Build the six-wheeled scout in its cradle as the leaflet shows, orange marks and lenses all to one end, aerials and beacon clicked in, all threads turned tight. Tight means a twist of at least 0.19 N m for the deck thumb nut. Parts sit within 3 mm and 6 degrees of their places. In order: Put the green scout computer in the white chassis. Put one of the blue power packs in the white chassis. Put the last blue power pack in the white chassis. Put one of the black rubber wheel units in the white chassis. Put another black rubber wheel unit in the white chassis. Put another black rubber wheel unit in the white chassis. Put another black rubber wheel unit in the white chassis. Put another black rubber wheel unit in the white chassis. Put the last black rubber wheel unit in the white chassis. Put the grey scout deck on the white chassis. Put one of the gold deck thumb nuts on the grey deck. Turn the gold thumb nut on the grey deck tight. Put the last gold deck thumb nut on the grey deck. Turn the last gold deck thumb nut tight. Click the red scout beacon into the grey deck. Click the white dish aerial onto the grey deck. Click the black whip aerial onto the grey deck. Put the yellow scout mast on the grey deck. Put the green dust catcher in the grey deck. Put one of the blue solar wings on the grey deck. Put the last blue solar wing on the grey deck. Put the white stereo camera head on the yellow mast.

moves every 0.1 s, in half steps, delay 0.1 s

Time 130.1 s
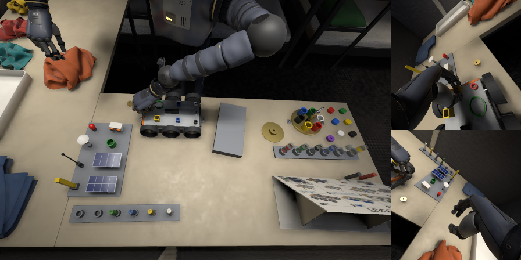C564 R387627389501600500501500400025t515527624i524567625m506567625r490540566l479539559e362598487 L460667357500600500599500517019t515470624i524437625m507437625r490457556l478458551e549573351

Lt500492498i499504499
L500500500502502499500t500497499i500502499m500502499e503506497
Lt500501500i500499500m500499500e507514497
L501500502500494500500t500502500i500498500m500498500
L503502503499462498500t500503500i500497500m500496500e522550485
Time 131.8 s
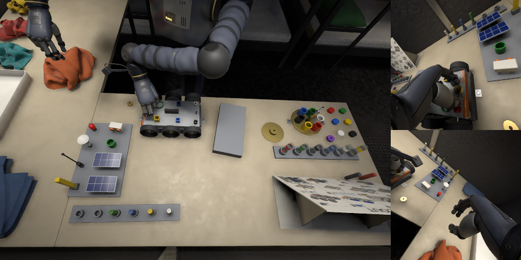C564 R386627389501600500501500400025t515527624i524567625m506567625r490540566l479539559e362598487 L460667357500600501444499583027t515474624i524432625m507432625r490460565l479461559e516596352

L500498500t501500500i499499500m499500500
L501500502500496500500t501496499i499501500m500502499r500500499l500500499
L502500499t501493498i499503499m500503499r500500497l500500497
L502500499t501491498i500505499m500504499
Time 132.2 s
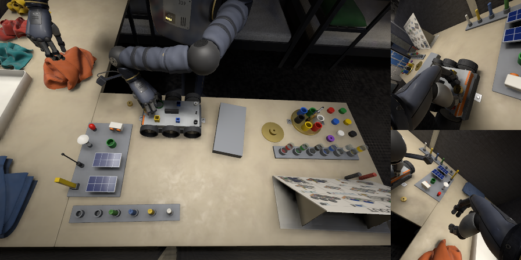C564 R387627389501600500501500400025t515527624i524567625m506567625r490540566l479539559e362598487 L460667357500600500427500569023t515472624i523434625m506435625r490460565l479461559e513594353

Lt501490498m500504499r500500497
L502500499500528500500m500503499r500500497l501499498
L500500497500568500500i499504499m500503499l501499498
L502498499500592500500t500491498i499505499m500504499r500500497l501499498e544468488
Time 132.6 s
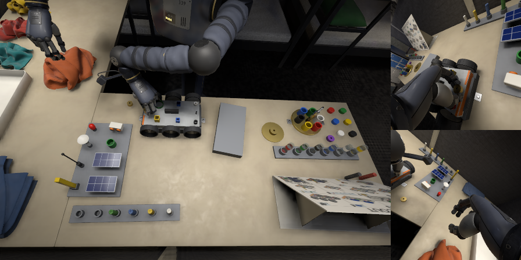C564 R386627389501600500501500400025t515527624i524567625m506567625r490540566l479539559e362598487 L460667357500600500434500575020t516470624i524435625m506436624r490460562l479460556e514594353

L502500499500598500500r500499497l500500498
L500500497500598500500l500500498e570468485
L499500498500598500500t500490497r500499497l500500498
L500500500501598502500e584480489
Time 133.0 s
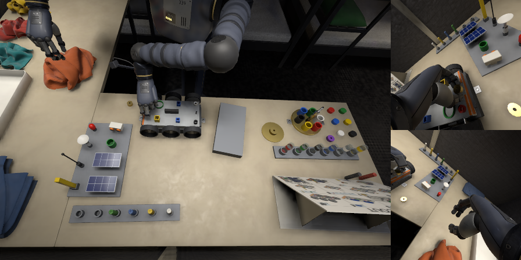C564 R387627389501600500501500400025t515527624i524567625m506567625r490540566l479539559e362598487 L460667357501600500508500600019t516470624i523436625m506437624r490459558l479459553e530586349

L500500500501596502500
L500500500500596500500r500499499l500499499e584486496
L500500500500598500500
L500500500503592500500e555474507
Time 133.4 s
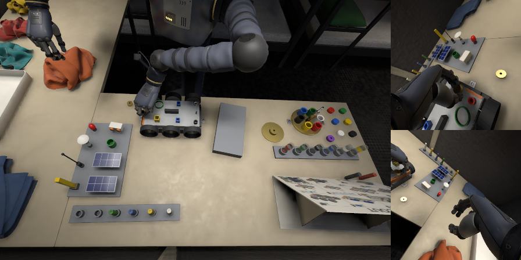C564 R387627389501600500501500400025t515527624i524567625m506567625r490540566l479539559e362598487 L460667357501600500573500569019t516470624i523436625m506437624r490458556l478459552e548583348

L500500503503584500500r499498499
L500500503501570502500
L498500501500540503500e489464512
L498498501
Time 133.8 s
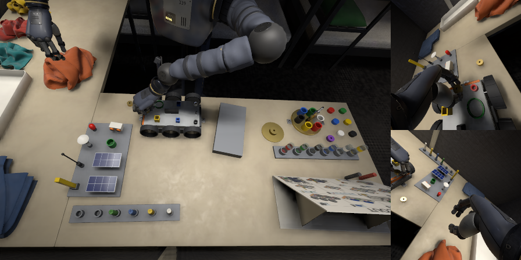C564 R387627389501600500501500400025t515527624i524567625m506567625r490540566l479539559e362598487 L460667357500600500598500519019t516470624i524435625m506436625r490457556l478458551e550574351

hold
hold
L498500501t500494498i500503499m500503499e503506497
L498500501500502500500t500499500i500501500m500501500e505512496
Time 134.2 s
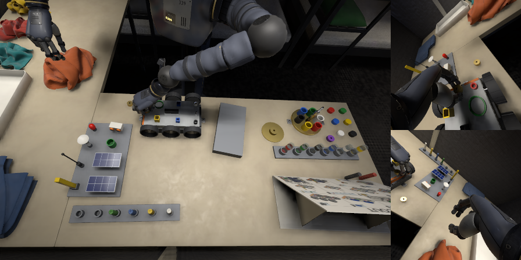C564 R387627389501600500501500400025t515527624i524567625m506567625r490540566l479539559e362598487 L460667357500600500599500517019t516470624i524436625m506436625r490457556l478458551e550574351

Lt500501500i500499500m500499500e509516495
L500500503502494499500t500502500i500497500m500497500e512524493
L501502502500464497500t500503500i500496500m500496500e516546487
L501502502499434498500m500496500
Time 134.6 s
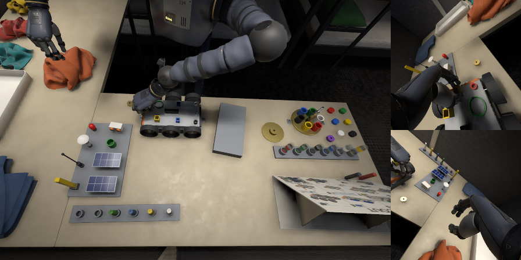C564 R387626389501600500501500400025t515527624i524567625m506567625r490540566l479539559e362598487 L460667357501600500598499521024t516472624i524434625m506434625r490457556l478458551e553580349

L500498500498416501500m500498500
L499498498498408501500e448526493
L497500500498404501500t500502500i500499500m500499500r500502504l501502502
L497500500500402500500m500498500r500501503l501503503e416514501
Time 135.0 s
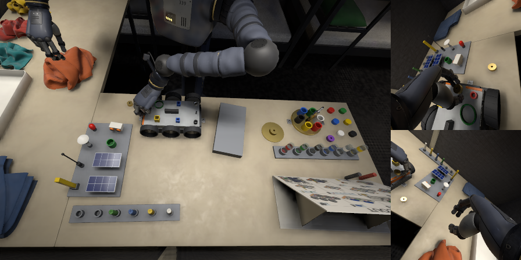C564 R387626389501600500501500400025t515527624i524567625m506567625r490540566l479539559e362598487 L461667357501600500572499569028t516474624i524431625m506432625r490457556l478458551e548587347

L500500500499402498500r500502507l501502506
L500500500499402498500i500499500r500500504e409516511
L501500502499402498500r500500503l500500503
L501500502500402497500r500501504l500500503
